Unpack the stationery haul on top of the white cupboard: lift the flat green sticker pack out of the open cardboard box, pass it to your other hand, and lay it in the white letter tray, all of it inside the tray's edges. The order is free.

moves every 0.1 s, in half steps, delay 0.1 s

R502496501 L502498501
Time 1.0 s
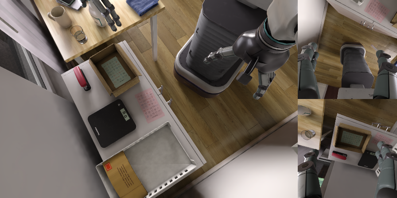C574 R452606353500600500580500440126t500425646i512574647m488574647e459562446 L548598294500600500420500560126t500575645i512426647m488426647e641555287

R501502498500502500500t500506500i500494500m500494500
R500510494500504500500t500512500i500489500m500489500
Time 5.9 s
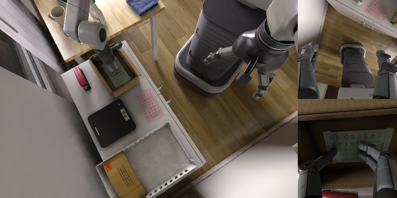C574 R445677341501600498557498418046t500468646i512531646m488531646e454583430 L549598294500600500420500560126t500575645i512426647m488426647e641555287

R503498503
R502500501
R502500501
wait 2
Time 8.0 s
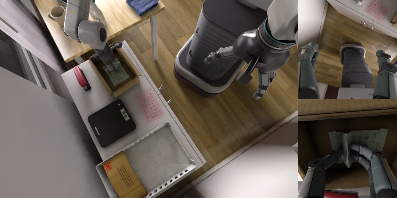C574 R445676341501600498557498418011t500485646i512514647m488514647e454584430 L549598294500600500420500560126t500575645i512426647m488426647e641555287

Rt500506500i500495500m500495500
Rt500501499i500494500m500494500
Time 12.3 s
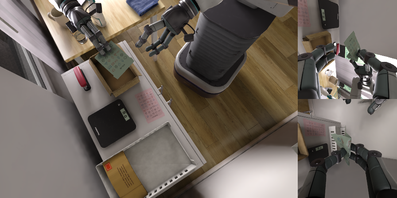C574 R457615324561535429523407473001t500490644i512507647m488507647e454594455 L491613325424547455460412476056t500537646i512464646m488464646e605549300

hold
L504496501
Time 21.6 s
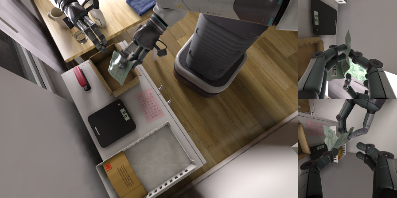C574 R454613328561535429523407473040t500471645i512528647m488528647e455594457 L473621311435547441465412468000t500507643i512491645m488491645e589558306

R497480560 L540506403503468500500e511508483
R504484558 L539506400501466498500
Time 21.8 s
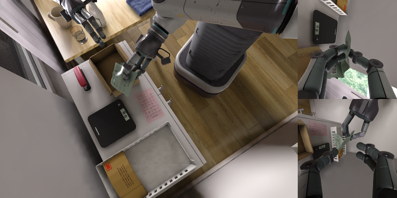C574 R453611334561536429523407473040t500471645i512528647m488528647e456593461 L477623301442548435469412463000t500507643i512491645m488491645e591559304

R508488546 L539506400501466498500m500502500
R508492530 L541508398501466498500
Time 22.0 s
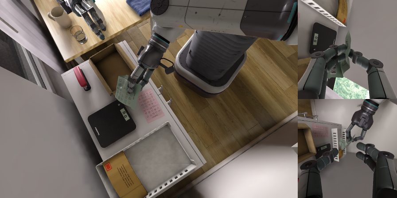C574 R453610339561536429523407473040t500471645i512528647m488528647e457593466 L481623291450549428473413459000t500507643i512491645m488491645e592559302

R507494516 L540510396503466500500
R505496507 L540508396503466500500
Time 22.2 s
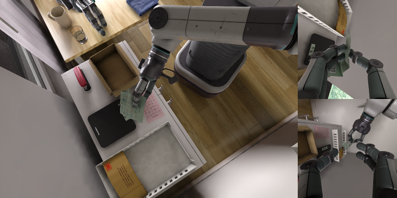C574 R453610342561536429523407473040t500471645i512528647m488528647e458593470 L485625280460550423478413456000t500507643i512491645m488491646e593561300

L541508398501466498500i500503499e495522493
L539514400501466498500t500497499e490526497
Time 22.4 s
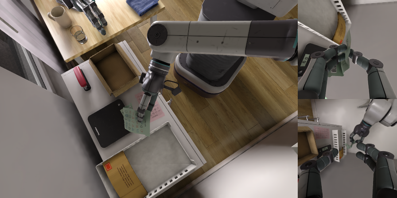C574 R454610343561536429523407473040t500471645i512528647m488528647e458593470 L489626268470551419483414452000t500507643i512491645m488491646e594563299

L536520405503466500500
L536532405503466500500
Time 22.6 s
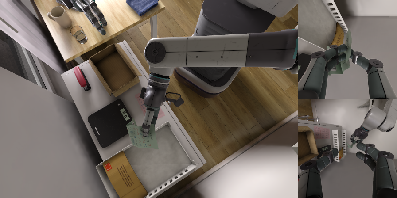C574 R453610343561536429523407473040t500471645i512528647m488528647e458593470 L493628258480551417489414450000t500507644i512491645m488492646e594565298

R504498501 L534550413504470498500
L526568425506474500500
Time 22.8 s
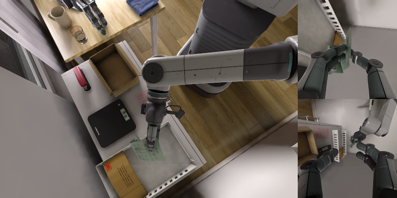C574 R454610343561536429523407473040t500471645i512528647m488528647e458593470 L496632247491553415495415448000t500507644i512491645m488492646e592569297

L520580441507478501500
L516592459507482501500
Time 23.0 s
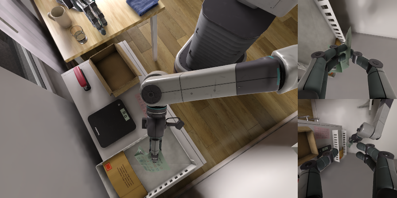C574 R454610343561536429523407473040t500471645i512528647m488528647e458593470 L499643239500555417500417445000t500507644i512491645m488492646e588579298

L516600472507486501500
L514602486510490501500
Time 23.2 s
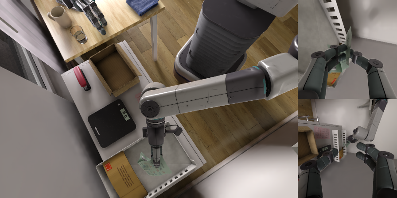C574 R454610343561536429523407473040t500471645i512528647m488528647e459593470 L500651236504557418503418443000t500507644i512491645m488492646e587583298

L518590497510492501500
L521570510509496502500m500502499
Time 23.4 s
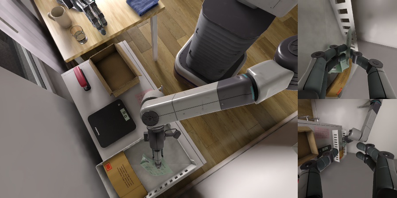C574 R454610343561536429523407473040t500471645i512528647m488528647e459593471 L501662234507560421505420440000t500507644i512491645m488492646e585591300

L518550515509500502500
L513526513
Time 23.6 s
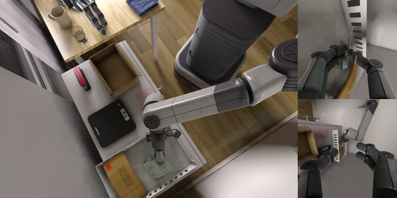C574 R454610343561536429523407473040t500471645i512528647m488528647e459593471 L503669236508563422506422438000t500507644i512491645m488492645e584595300

L508512509
L505502504
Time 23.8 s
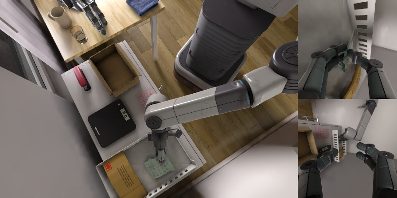C574 R454610343561536429523407473040t500471645i512528647m488528647e459593471 L504672237507564423506423436000t500507644i512491645m488492645e585596299

hold
hold
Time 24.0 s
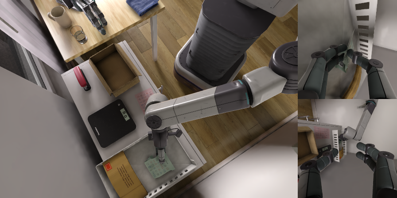C574 R454610343561535429523407473040t500471645i512528647m488528647e459593471 L504672237507564423506423436000t500507644i512491645m488492645e586596299

hold
hold
L503496503
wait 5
Lt500498500i500502500m500501500
L504496501t500505501i500496501m500495501
Lt500514501i500489501m500488501
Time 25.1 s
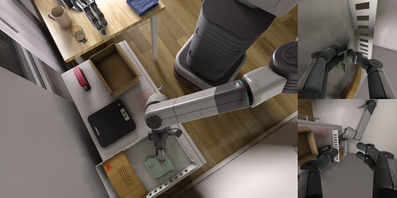C574 R454610343561536429523407473040t500471645i512528647m488528647e459593470 L504672237507564423506423436000t500507644i512491645m488492645e585596299

Lt500518501i500485501m500485501
Lt500514501m500488501
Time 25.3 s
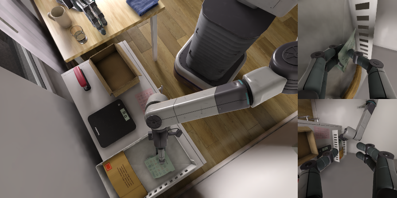C574 R454610343561536429523407473040t500471645i512528647m488528647e459593470 L504672237507564423506423436006t500511644i512488646m488488646e586596299

hold
hold
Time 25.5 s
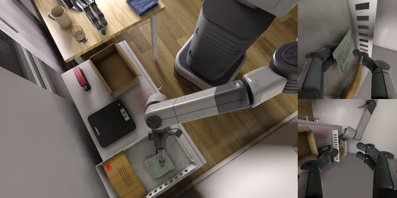C574 R454610343561536429523407473040t500471645i512528647m488528647e459593470 L504672237507564423506423436027t500523645i512479647m488479646e586596299

hold
L503494503502500501500
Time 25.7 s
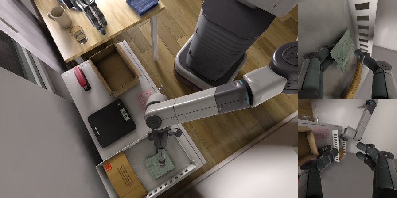C574 R454610343561536429523407473040t500471645i512528647m488528647e459593470 L504672237507564423506423436032t500525645i512476647m488477647e586596299

L503490505504500501500
L503480513507500501500
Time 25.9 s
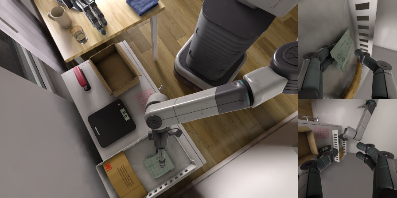C574 R454610343561536429523407473040t500471645i512528647m488528647e459593470 L504672237507565424506424435032t500525645i512476647m488477647e586596299

L501464524514500502500
L500442531519500503500
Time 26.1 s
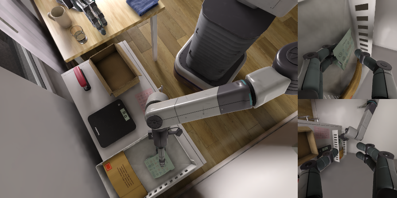C574 R454610343561536429523407473040t500471645i512528647m488528647e458593471 L504670239507567426506426433032t500525645i512476647m488477647e587595298

L501418530519500503500
L502400523514500502500
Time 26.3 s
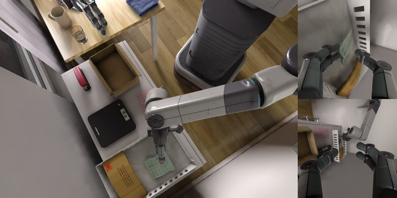C574 R454610343561535429523407473040t500471645i512528647m488528647e459593471 L504663242506572431507431428032t500525645i512476647m488477647e589591296

L501394517510500501500
L501404511
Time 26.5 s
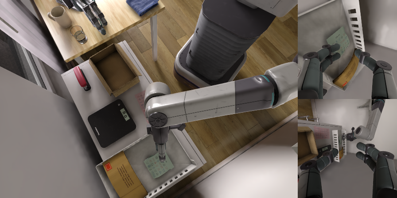C574 R454610343561535429523407473040t500471645i512528647m488528647e459593471 L504650245506576435507435424032t500525645i512476647m488477647e592583294

L502436507503498500500
L502460504
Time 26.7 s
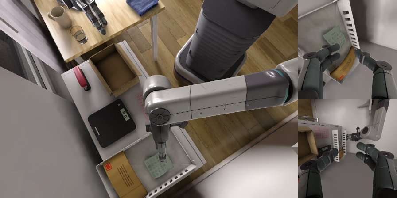C574 R454610343561535429523407473040t500471645i512528647m488528647e459593471 L504644246506576436507435424032t500525645i512476647m488477647e593581294

L503482503
hold
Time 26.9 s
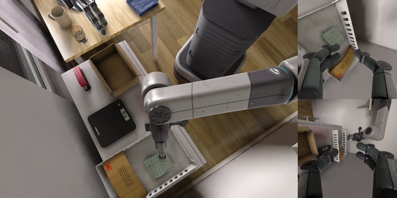C574 R454610343561535429523407473040t500471645i512528647m488528647e458593470 L503641246506577436507436424032t500525645i512476647m488477647e593579295

hold
hold
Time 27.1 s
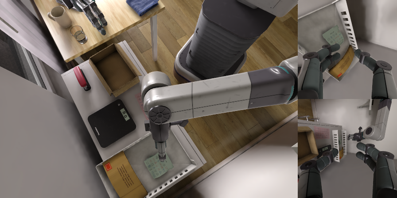C574 R454610343561536429523407473040t500471645i512528647m488528647e458593470 L503641246506577436507436424032t500525645i512476647m488477647e593579295

hold
hold
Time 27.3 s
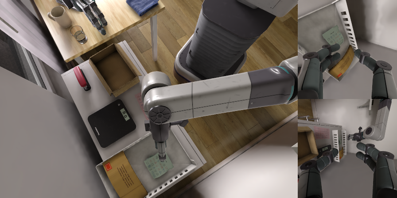C574 R454610343561536429523407473040t500471645i512528647m488528647e458593470 L504641246506577436508436424032t500525645i512476647m488477647e593579295

hold
hold
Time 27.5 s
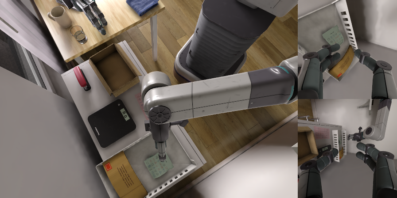C574 R454610343561536429523407473040t500471645i512528647m488528647e459593470 L504641246506577436508436424032t500525645i512476647m488477647e593579295

hold
hold
